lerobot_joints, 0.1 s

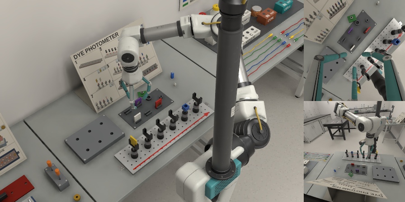R joints 132 30 -124 92 -63 80 38, 550 -111 176, 0 -9 -100, -98 -20 2, 57, tips 0 -35 200, 31 18 200, -30 18 199. Torso joints 267. Base. Camera -328 556 1406, 51 -43 -75, -65 -76 0
{"j1.pos": 131.7, "j2.pos": 29.8, "j3.pos": -124.2, "j4.pos": 91.9, "j5.pos": -63.2, "j6.pos": 80.1, "j7.pos": 38.3, "grip.pos": 33, "thumb_x.pos": 0.0, "thumb_y.pos": -34.8, "thumb_z.pos": 199.5, "index_x.pos": 30.6, "index_y.pos": 17.6, "index_z.pos": 199.5, "middle_x.pos": -30.0, "middle_y.pos": 17.5, "middle_z.pos": 199.2, "t1.pos": 267.2, "forward.pos": 0.0, "left.pos": 0.0, "turn_left.pos": 0.0}

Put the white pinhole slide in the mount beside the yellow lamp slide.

{"j1.pos": 128.0, "j2.pos": 33.9, "j3.pos": -126.1, "j4.pos": 91.0, "j5.pos": -63.4, "j6.pos": 74.5, "j7.pos": 44.1, "grip.pos": 33, "thumb_x.pos": 0.0, "thumb_y.pos": -34.5, "thumb_z.pos": 199.5, "index_x.pos": 31.1, "index_y.pos": 17.5, "index_z.pos": 199.7, "middle_x.pos": -30.0, "middle_y.pos": 17.6, "middle_z.pos": 199.1, "t1.pos": 268.3, "forward.pos": 0.0, "left.pos": 0.1, "turn_left.pos": 0.0}
